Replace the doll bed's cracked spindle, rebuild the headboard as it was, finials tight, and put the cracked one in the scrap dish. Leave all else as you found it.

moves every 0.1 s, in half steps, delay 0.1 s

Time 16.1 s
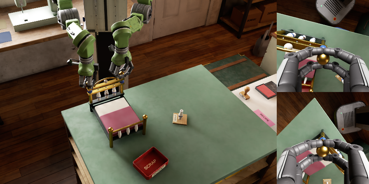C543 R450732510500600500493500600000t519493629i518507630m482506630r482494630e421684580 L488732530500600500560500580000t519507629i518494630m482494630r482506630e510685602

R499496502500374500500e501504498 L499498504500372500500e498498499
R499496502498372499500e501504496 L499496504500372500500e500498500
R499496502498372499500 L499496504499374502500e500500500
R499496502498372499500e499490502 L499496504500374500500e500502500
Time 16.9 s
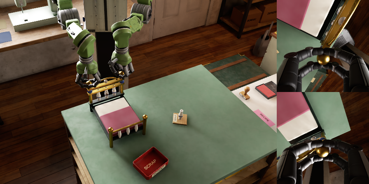C543 R450732510500600500404500473000t519493629i518507630m482506630r482494630e421684580 L488732530500600500409500542000t519507629i518494630m482494630r482506630e510685602

Re498480503
R500496503498494499500
Rt500506497i500488493m500488493r500512493
Rt500505497i500489494m500489494r500511494 L498498503498500499500
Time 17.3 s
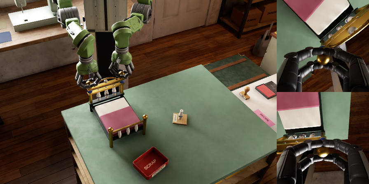C543 R450732510500600500409500460000t519493629i518507630m482506630r482494630e421682580 L488732530500600500404500529000t519507629i518494630m482494630r482506630e510685602

hold
Ri500490494 L498498503500500500500
Ri500489493
Rt500507496i500487492m500487492r500513492
